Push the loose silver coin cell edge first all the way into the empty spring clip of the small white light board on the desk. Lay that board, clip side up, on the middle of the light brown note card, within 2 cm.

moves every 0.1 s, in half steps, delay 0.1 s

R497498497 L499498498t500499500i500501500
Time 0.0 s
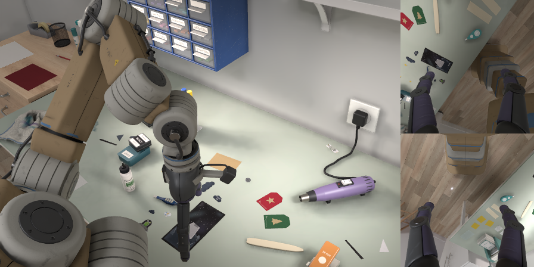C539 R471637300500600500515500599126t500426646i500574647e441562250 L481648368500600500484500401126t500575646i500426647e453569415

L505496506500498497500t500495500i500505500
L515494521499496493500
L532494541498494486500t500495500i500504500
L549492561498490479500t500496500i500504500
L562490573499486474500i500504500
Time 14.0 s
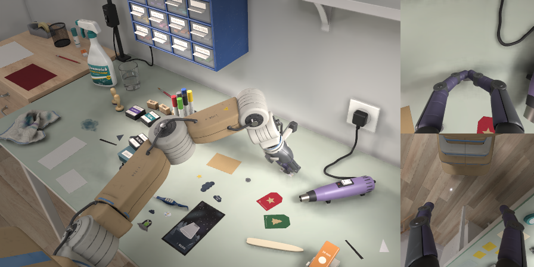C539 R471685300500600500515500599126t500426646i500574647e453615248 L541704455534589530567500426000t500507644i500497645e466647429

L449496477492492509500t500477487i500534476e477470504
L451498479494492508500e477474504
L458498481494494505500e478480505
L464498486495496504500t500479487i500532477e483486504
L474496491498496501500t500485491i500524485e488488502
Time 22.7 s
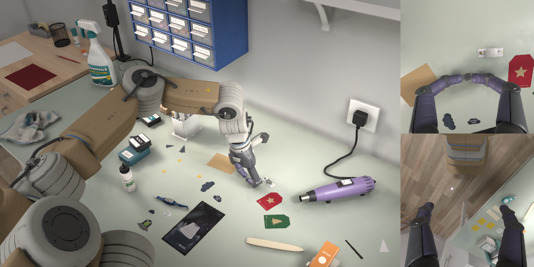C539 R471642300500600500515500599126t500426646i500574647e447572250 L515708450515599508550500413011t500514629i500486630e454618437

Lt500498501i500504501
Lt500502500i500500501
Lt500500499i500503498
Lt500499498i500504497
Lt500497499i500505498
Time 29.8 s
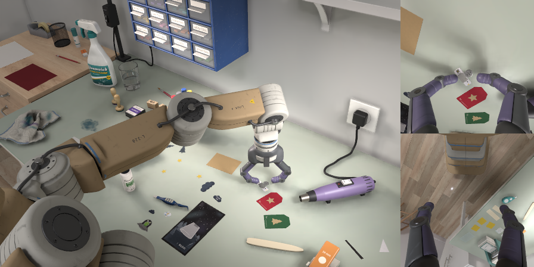C539 R471642300500600500515500599126t500426646i500574647e447572250 L526706445500600503598500518032t500525630i500476631e482626411

L490502495496442498500
L490508498496462498500e494506508
L492508496499482498500e492500512
L493504495
hold
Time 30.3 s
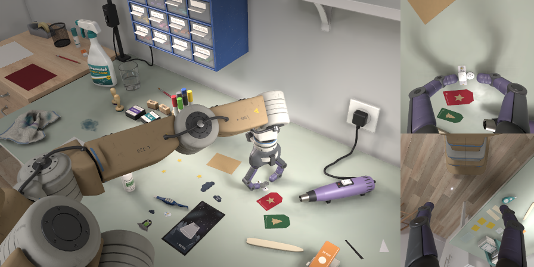C539 R471642300500600500515500599126t500426646i500574647e447572250 L526708444500600500588500548032t500525630i500476631e482628411

L495498497500500500500
hold
hold
Lt500494501i500504501
hold
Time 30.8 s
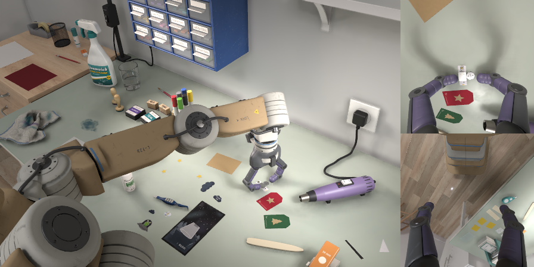C539 R471642300500600500515500599126t500426646i500574647e447572250 L526708444500600500588500548032t500524630i500476630e482628411

Li500505500
Lt500498500i500505500
Lt500503500i500501500
Lt500500499i500505498
Lt500500499
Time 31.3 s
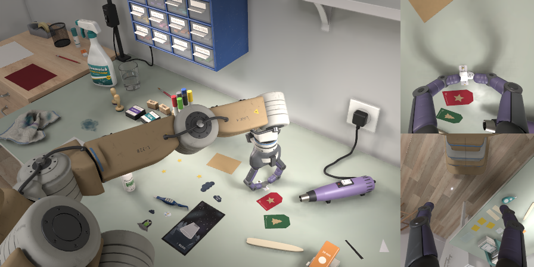C539 R471642300500600500515500599126t500426646i500574647e447572250 L526708444500600500588500548022t500520630i500481630e482628411

Lt500497499i500505498
Li500504499
hold
Lt500497499i500504499
Lt500496499i500505498
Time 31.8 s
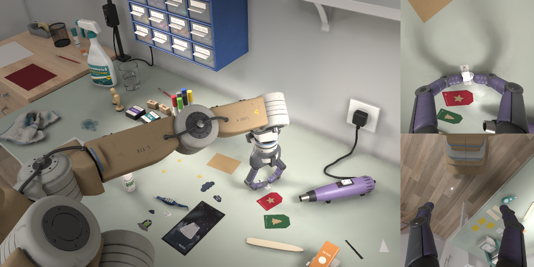C539 R471642300500600500515500599126t500426646i500574647e447572250 L526709444500600500588500548016t500518629i500485629e482628411

Lt500495499i500506498
Lt500496499i500505498
Lt500498499i500504499
hold
hold
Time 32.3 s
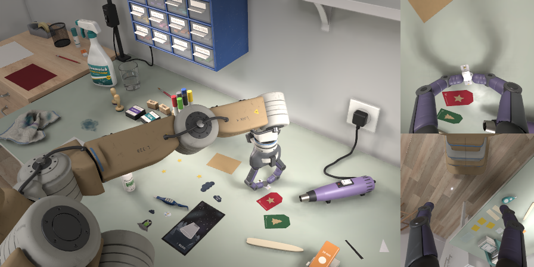C539 R471642300500600500515500599126t500426646i500574647e447572250 L526709444500600500588500548014t500517629i500486629e482628411

hold
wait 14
Lt500498500
hold
L492496494
hold
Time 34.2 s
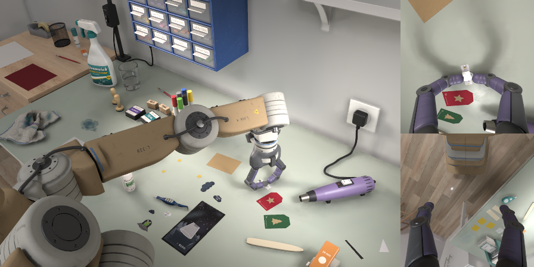C539 R471642300500600500515500599126t500426646i500574647e447572250 L526708444500600500588500548014t500517629i500486629e482628411

hold
hold
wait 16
L495496497
hold
hold
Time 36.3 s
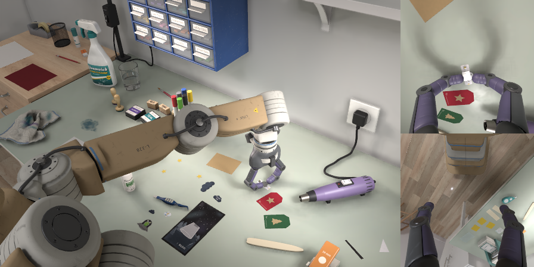C539 R471642300500600500515500599126t500426646i500574647e447572250 L525708444500600500588500548014t500517630i500486630e482628411

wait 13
Lt500499499
Lt500499500i500501500
Lt500501500i500499500
Lt500503500i500497500
Li500497500
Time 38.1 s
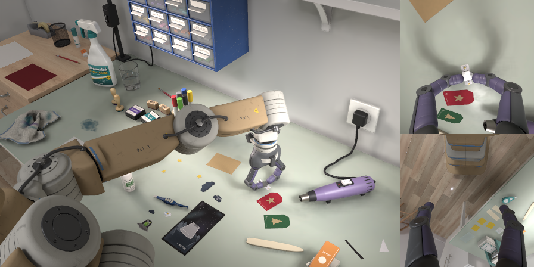C539 R471642300500600500515500599126t500426646i500574647e447572250 L525708444500600500588500548016t500518629i500485630e482628411

hold
Lt500501500
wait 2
L492494496500498500500
L493494498500496500500
L494496500502490499500i500499500
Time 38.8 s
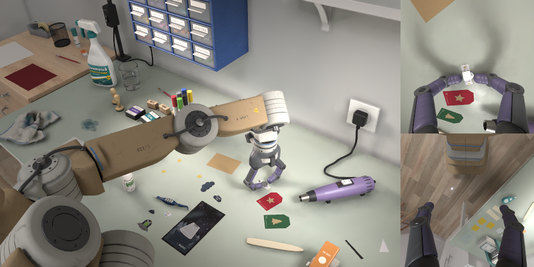C539 R471642300500600500515500599126t500426646i500574647e447572250 L525708444500600500587500549020t500520629i500483630e482628411

L496496498502484499500i500498500
L493496498500480500500i500498501
L493496498500484500500t500500501
L493496498500490500500
hold
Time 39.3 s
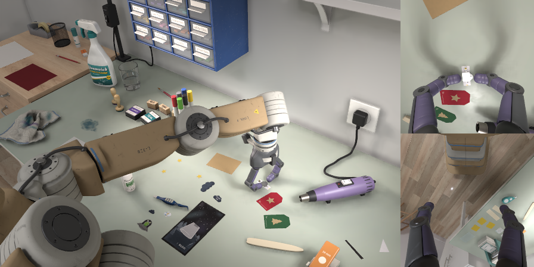C539 R471642300500600500515500599126t500426646i500574647e447572250 L525708445500600500580500560022t500520630i500481631e482629411

hold
L496496495t500495500i500505500
hold
Lt500495500i500505500
Lt500497500i500505500
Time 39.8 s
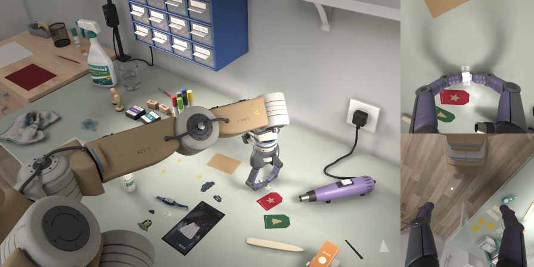C539 R471642300500600500515500599126t500426646i500574647e447572250 L525708445500600500580500560014t500515630i500485631e482628411

Lt500499498i500505497
Li500505497
Lt500497498i500506497
Lt500495498i500506498
Li500507497
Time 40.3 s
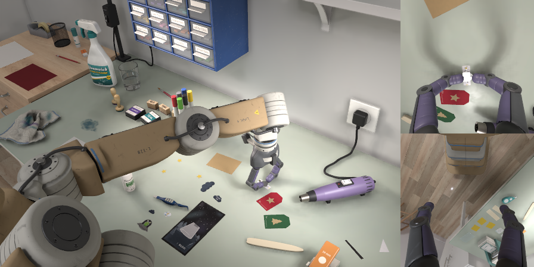C539 R471642300500600500515500599126t500426646i500574647e447572250 L525708445500600500580500560012t500515630i500487630e482628411

Lt500495498i500507497
Lt500495497i500508496
Lt500494497i500509496
hold
Lt500493496i500510495
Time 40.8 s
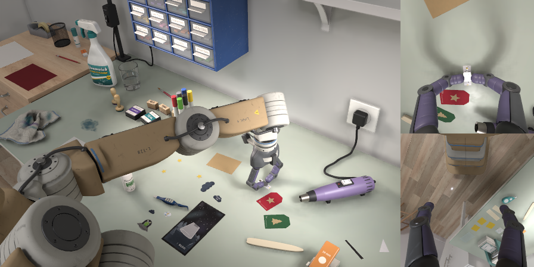C539 R471642300500600500515500599126t500426646i500574647e447572250 L525708445500600500580500560010t500515630i500488630e482628411

Lt500492496i500511494
Li500512493
Lt500491495i500513493
Li500514493
Lt500490494i500515492
Li500515491
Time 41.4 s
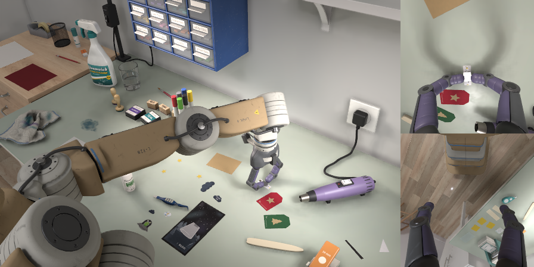C539 R471642300500600500515500599126t500426646i500574647e447572250 L525708445500600500580500560010t500514630i500488630e482628411

Lt500489493i500516490
Li500517490
Lt500488493
Lt500488492i500518489
Lt500487492i500519488
hold
Lt500486491i500520487
Li500521487
Lt500485490i500522486
Li500522485
hold
hold
hold
hold
hold
hold
hold
hold
hold
hold
hold
hold
Lt500485489
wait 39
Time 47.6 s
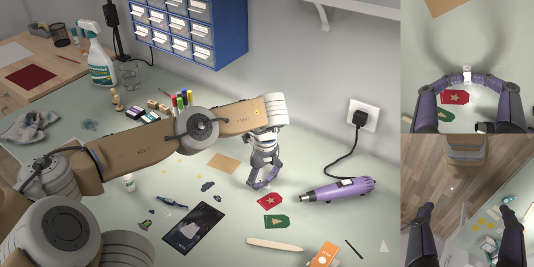C539 R471642300500600500515500599126t500426646i500574647e447572250 L525708445500600500580500560010t500514630i500488631e482628411

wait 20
L495490497t500486490i500520487
L492482499t500488492i500517490
L479476510t500490493i500515492e490482519
L463476521t500491494i500513493e474476540
L444484537t500492495i500512494e452472567
L434492548t500493495i500511494e439478573
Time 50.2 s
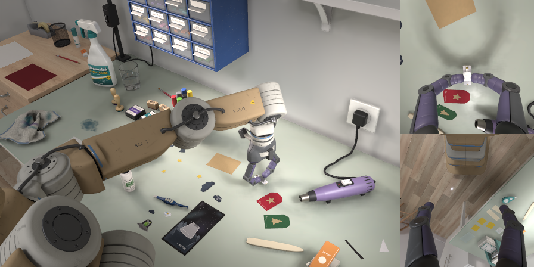C539 R471642300500600500515500599126t500426646i500574647e447572250 L521704449500600500580500560010t500514630i500488631e476623419

L427496554t500493496i500510495
L429496552t500494496
L431494551i500509495
L435498547
L447506537
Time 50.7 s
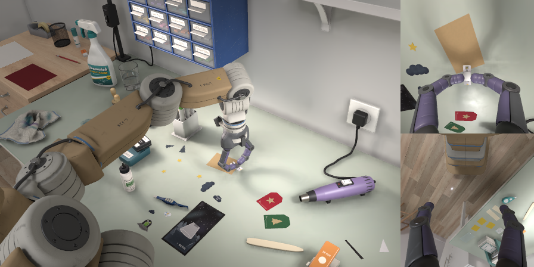C539 R471642300500600500515500599126t500426646i500574647e447572250 L502704465500600500580500560010t500514630i500487631e460621434

L467514523t500494497
L482516510
L490512501t500495497
hold
hold
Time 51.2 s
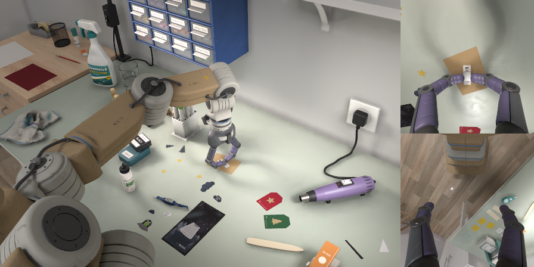C539 R471642300500600500515500599126t500426646i500574647e447572250 L498708469500600500580500560010t500514630i500488631e458623435

L497498497i500508496
hold
hold
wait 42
Lt500495497i500507497
L497496497t500498499i500503499
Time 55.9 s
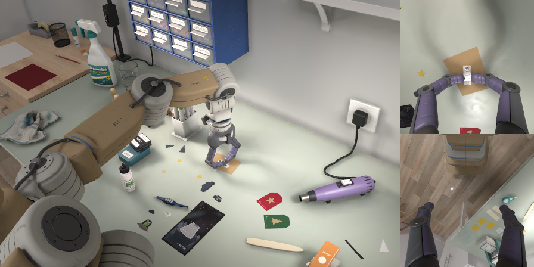C539 R471642300500600500515500599126t500426646i500574647e447572250 L498708469500600500580500560010t500515630i500488631e458623435

L497494497t500501500i500499500
L496492495t500503500i500497500
L495488497t500505500i500495500
L495480497t500507500i500491500
L494466492
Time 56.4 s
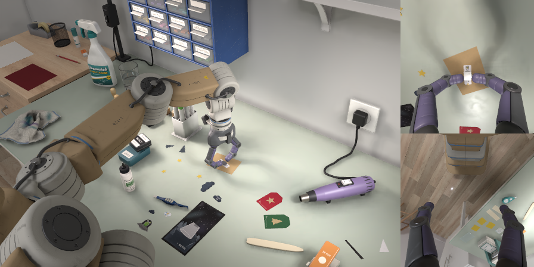C539 R471642300500600500515500599126t500426646i500574647e447572250 L498706469500600500580500560020t500520630i500483631e458622435

L491454489
L488448486
L486448483
L487458485
L488470489
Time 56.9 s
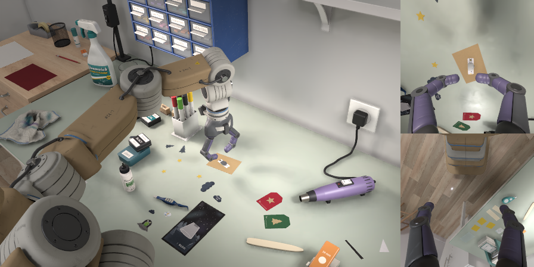C539 R471642300500600500515500599126t500426646i500574647e447572250 L496695466500600500580500560028t500523630i500478631e452616438

hold
hold
L497496497
hold
hold
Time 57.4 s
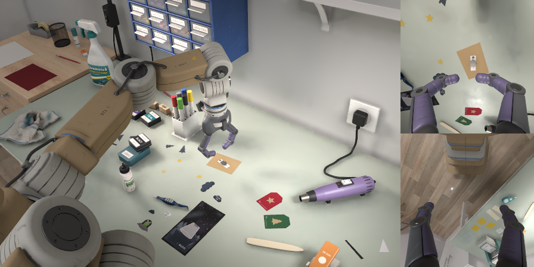C539 R471642300500600500515500599126t500426646i500574647e447572250 L496693466500600500580500560028t500523630i500478631e451614438

hold
hold
hold
hold
hold
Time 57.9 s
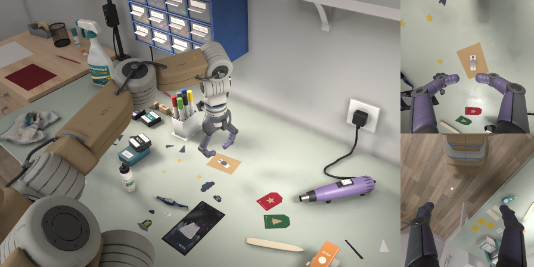C539 R471642300500600500515500599126t500426646i500574647e447572250 L496693466500600500580500560028t500523630i500478631e451614438

hold
hold
hold
hold
hold
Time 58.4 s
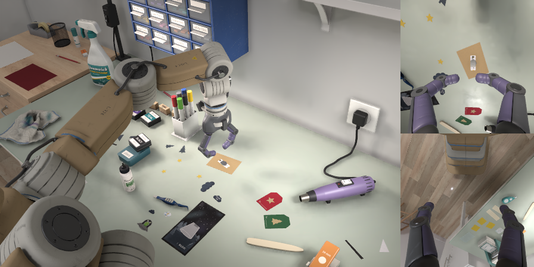C539 R471642300500600500515500599126t500426646i500574647e447572250 L496693466500600500580500560028t500523630i500478631e451614438

done
